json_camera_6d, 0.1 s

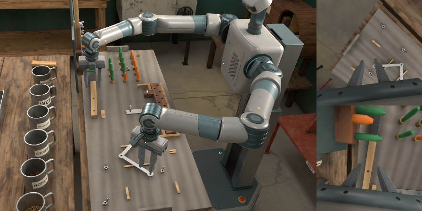R -342 -109 1800, -8 76 64, 98 -4 18, 56. L -45 232 1314, -8 76 64, -86 -38 34, 34. Base. Camera 1204, 8 -76 -64
{"right": {"position": [-0.342, -0.109, 1.800], "rotation": [-0.162, -0.647, 0.745, 0.983, -0.042, 0.177], "gripper": 0.056}, "left": {"position": [-0.045, 0.232, 1.314], "rotation": [-0.504, 0.526, -0.685, -0.860, -0.380, 0.341], "gripper": 0.034}, "base": [0.000, 0.000, 0.000]}

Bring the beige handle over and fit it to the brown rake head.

{"right": {"position": [-0.343, -0.103, 1.805], "rotation": [-0.162, -0.647, 0.745, 0.983, -0.042, 0.177], "gripper": 0.056}, "left": {"position": [-0.045, 0.232, 1.314], "rotation": [-0.504, 0.526, -0.685, -0.860, -0.380, 0.340], "gripper": 0.034}, "base": [0.000, 0.000, 0.000]}
